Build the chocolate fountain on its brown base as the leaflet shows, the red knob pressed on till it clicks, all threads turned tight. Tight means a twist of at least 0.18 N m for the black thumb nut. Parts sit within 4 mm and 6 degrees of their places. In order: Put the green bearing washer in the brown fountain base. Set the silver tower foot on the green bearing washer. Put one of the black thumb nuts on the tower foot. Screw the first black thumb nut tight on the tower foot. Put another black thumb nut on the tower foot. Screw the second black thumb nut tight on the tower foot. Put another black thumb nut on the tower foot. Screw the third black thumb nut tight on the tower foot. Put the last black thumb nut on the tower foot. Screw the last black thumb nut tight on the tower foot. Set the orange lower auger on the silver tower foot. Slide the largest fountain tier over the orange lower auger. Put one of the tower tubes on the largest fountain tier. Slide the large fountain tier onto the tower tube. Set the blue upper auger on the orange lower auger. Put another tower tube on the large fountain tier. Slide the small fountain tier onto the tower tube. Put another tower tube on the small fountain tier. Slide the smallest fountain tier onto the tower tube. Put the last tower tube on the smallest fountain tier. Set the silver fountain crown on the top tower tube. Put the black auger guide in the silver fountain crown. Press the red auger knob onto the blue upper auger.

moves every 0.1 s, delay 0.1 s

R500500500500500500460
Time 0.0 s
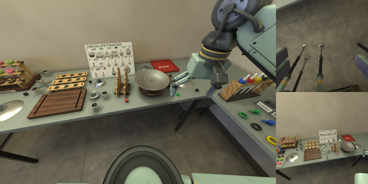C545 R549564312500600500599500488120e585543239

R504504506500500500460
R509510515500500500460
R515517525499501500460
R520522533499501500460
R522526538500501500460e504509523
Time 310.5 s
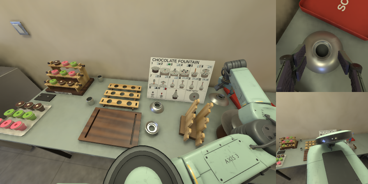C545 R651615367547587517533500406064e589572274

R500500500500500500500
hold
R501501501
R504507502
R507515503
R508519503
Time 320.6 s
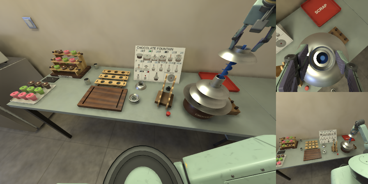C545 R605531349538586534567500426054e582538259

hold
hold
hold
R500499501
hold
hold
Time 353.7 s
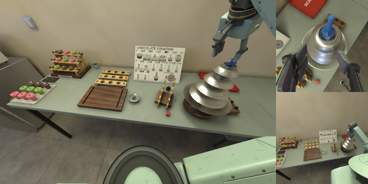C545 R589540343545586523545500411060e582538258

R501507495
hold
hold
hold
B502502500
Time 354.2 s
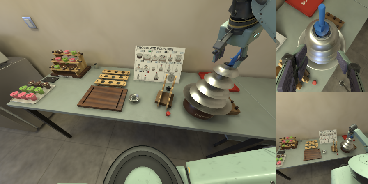C545 R590543340545586523545500411060e583539253

B506507500
B512514500
B519521500
B525528500
B528533500
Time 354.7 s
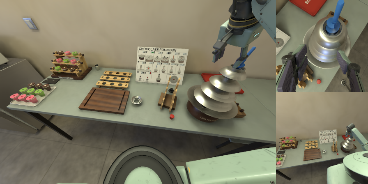C545 R590543340545587523545500411060e583539254

B531536500
B533538500
B534539500
B533538499
R500500500 B532536499
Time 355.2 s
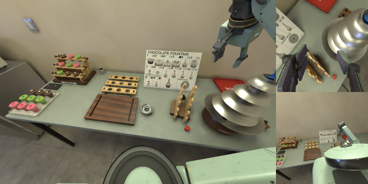C545 R590543340545587523545500411060e585539251

B528532500
B525528500
B520523500
B513516500
B507508500
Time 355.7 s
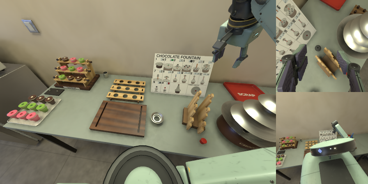C545 R590543340545586522545499411060e584539252

hold
hold
hold
hold
hold
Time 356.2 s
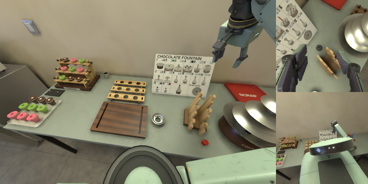C545 R590543340545586522545500411060e583539253

hold
hold
R490504505500498500500
R479509512500496500500
R468513518500494500500e498498511
R460516522501493500500e497496514
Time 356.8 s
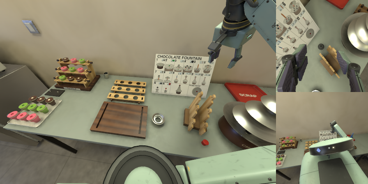C545 R587545342544586523547500412060e583539255

R456518524501491499500e495494515
R456518524500489500500e495496517
R456518524500488500500
R455518524501488500500
R456519524501488500500
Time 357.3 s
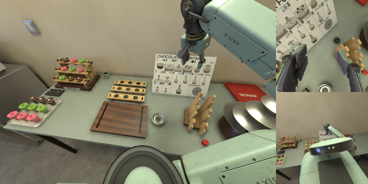C545 R562555355540586532563499422060e581537265

R455519525501488500500
R456518524501488500500e494510533
R456518524500487500500e494514535
R456519525500487500500e491511533
R456518524501487500500
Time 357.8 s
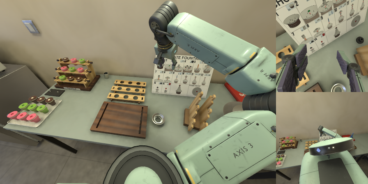C545 R537565369533585541579499438060e577541282

R455518524501487500500
R455518524501488500500
R455518525501488500500
R456518524501488500500
R456518524501488501500
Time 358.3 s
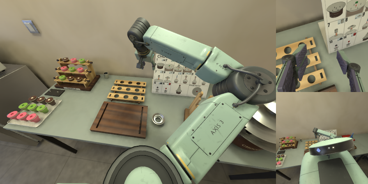C545 R515574381524585547590499456060e568543299

R456518524502488501500e481513528
R455518524501487500500e479515529
R456518524501488500500e478512526
R454518525501487500500
R456518524501487500500
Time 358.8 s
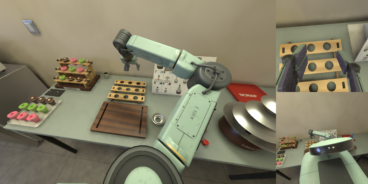C545 R488585395511584553598500480060e556549314

R456518525502487501500
R455518525502487501500
R455518525501487500500
R456518524501488500500
R456518524502488501500
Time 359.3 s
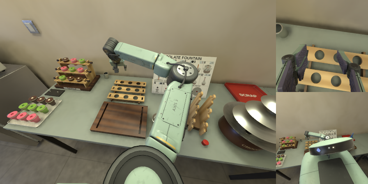C545 R463595408498583555600499504060e540555327

R456518524502488501500
R456519524501489501500
R456518525501489501500
R458517524501490500500
R461515522501492500500
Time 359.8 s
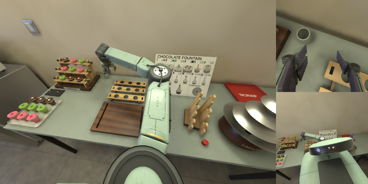C545 R441605419487583555597500523060e520563335

R470512517501495501500
R480508512501497501500
R491504507
R498501502501499500500
hold
